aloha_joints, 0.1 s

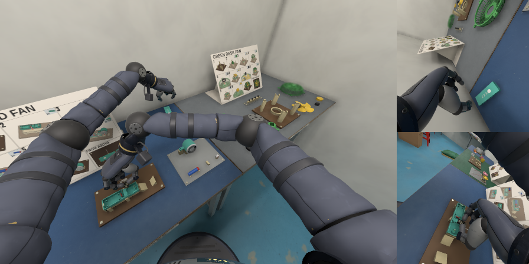R joints 80 -7 -86 84 104 -63 -30, 321 228 67, -12 -2 -99, -47 88 4, 2, tips 17 34 106, 18 58 108, 6 45 63, -10 42 57, -21 41 51. L joints 80 23 -63 54 78 -58 -54, 766 142 119, 43 16 -89, -35 94 0, 29, tips 15 -16 124, 15 -77 125, 6 -44 74, -10 -40 66, -22 -39 59. Torso joints 589. Base. Camera 131 -3 502, 70 -3 -72, -4 -100 0
[1.389, 0.394, -1.108, 0.941, 1.365, -1.011, -0.938, 0.30, 0.015, -0.016, 0.124, 0.015, -0.077, 0.125, 0.006, -0.044, 0.074, -0.010, -0.040, 0.066, -0.022, -0.039, 0.059, 1.398, -0.127, -1.497, 1.469, 1.821, -1.091, -0.532, 0.02, 0.017, 0.034, 0.106, 0.018, 0.058, 0.108, 0.006, 0.045, 0.063, -0.010, 0.042, 0.057, -0.021, 0.041, 0.051, 0.589, 0.000, 0.000, 0.000]

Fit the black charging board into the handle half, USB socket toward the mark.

[1.388, 0.393, -1.109, 0.941, 1.365, -1.009, -0.937, 0.30, 0.015, -0.016, 0.124, 0.015, -0.076, 0.125, 0.007, -0.044, 0.074, -0.010, -0.040, 0.066, -0.021, -0.039, 0.059, 1.396, -0.195, -1.524, 1.376, 1.895, -1.116, -0.686, 0.00, 0.018, 0.036, 0.105, 0.019, 0.053, 0.106, 0.006, 0.045, 0.063, -0.010, 0.042, 0.057, -0.021, 0.041, 0.051, 0.590, 0.000, 0.000, 0.000]
